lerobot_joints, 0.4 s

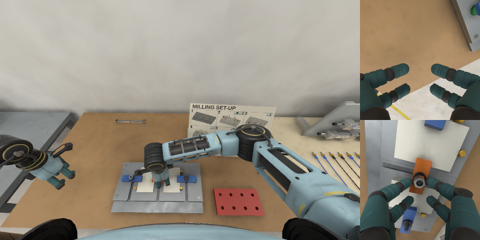R joints 64 3 -98 101 63 -86 86, 288 81 85, 0 0 -100, 97 25 0, 24, tips 18 -20 131, 19 20 131, -19 19 131, -19 -19 131. L joints 82 115 -100 129 -99 74 -110, 273 450 162, 0 1 -100, -58 -82 -1, 29, tips 19 23 109, 19 -23 109, -19 -23 109, -19 23 109. Torso joints 823. Base. Head 0 50. Camera 130 2 669, 65 0 -76, 0 -100 0
{"right_j1.pos": 64.4, "right_j2.pos": 3.0, "right_j3.pos": -98.2, "right_j4.pos": 100.9, "right_j5.pos": 62.7, "right_j6.pos": -86.3, "right_j7.pos": 86.4, "right_grip.pos": 21, "right_thumb_x.pos": 18.2, "right_thumb_y.pos": -20.4, "right_thumb_z.pos": 130.9, "right_index_x.pos": 18.6, "right_index_y.pos": 19.7, "right_index_z.pos": 130.8, "right_middle_x.pos": -18.6, "right_middle_y.pos": 19.3, "right_middle_z.pos": 131.0, "right_ring_x.pos": -18.6, "right_ring_y.pos": -19.3, "right_ring_z.pos": 131.0, "left_j1.pos": 82.2, "left_j2.pos": 114.6, "left_j3.pos": -100.3, "left_j4.pos": 129.0, "left_j5.pos": -99.1, "left_j6.pos": 74.4, "left_j7.pos": -109.7, "left_grip.pos": 26, "left_thumb_x.pos": 18.6, "left_thumb_y.pos": 22.7, "left_thumb_z.pos": 108.6, "left_index_x.pos": 18.6, "left_index_y.pos": -22.6, "left_index_z.pos": 108.7, "left_middle_x.pos": -18.6, "left_middle_y.pos": -22.9, "left_middle_z.pos": 108.9, "left_ring_x.pos": -18.6, "left_ring_y.pos": 23.5, "left_ring_z.pos": 109.0, "t1.pos": 823.1, "forward.pos": 0.0, "left.pos": 0.0, "turn_left.pos": 0.0, "pan.pos": -0.1, "tilt.pos": 49.7}

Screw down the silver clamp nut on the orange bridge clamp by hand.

{"right_j1.pos": 72.1, "right_j2.pos": -1.0, "right_j3.pos": -103.2, "right_j4.pos": 95.7, "right_j5.pos": 70.5, "right_j6.pos": -79.5, "right_j7.pos": 20.0, "right_grip.pos": 21, "right_thumb_x.pos": 18.2, "right_thumb_y.pos": -19.9, "right_thumb_z.pos": 130.8, "right_index_x.pos": 18.6, "right_index_y.pos": 19.8, "right_index_z.pos": 130.7, "right_middle_x.pos": -18.6, "right_middle_y.pos": 19.8, "right_middle_z.pos": 130.9, "right_ring_x.pos": -18.6, "right_ring_y.pos": -19.4, "right_ring_z.pos": 131.0, "left_j1.pos": 82.3, "left_j2.pos": 114.6, "left_j3.pos": -100.2, "left_j4.pos": 129.1, "left_j5.pos": -99.0, "left_j6.pos": 74.5, "left_j7.pos": -109.8, "left_grip.pos": 26, "left_thumb_x.pos": 18.6, "left_thumb_y.pos": 23.4, "left_thumb_z.pos": 108.5, "left_index_x.pos": 18.6, "left_index_y.pos": -23.3, "left_index_z.pos": 108.7, "left_middle_x.pos": -18.6, "left_middle_y.pos": -22.7, "left_middle_z.pos": 109.0, "left_ring_x.pos": -18.6, "left_ring_y.pos": 23.9, "left_ring_z.pos": 108.5, "t1.pos": 822.4, "forward.pos": 0.0, "left.pos": 0.1, "turn_left.pos": 0.0, "pan.pos": 0.0, "tilt.pos": 49.8}
